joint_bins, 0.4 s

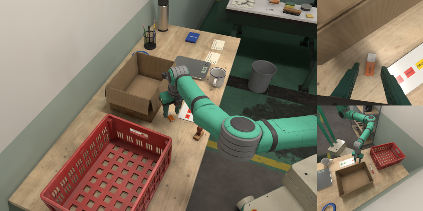R joints 5 96 100 93 86 70 -9, 481 -509 44, 0 -17 -98, -100 -3 0, 51. Camera 854 217 953, -27 -64 -72, -92 39 0

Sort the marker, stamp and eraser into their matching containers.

130 124 131 126 132 125 128 102
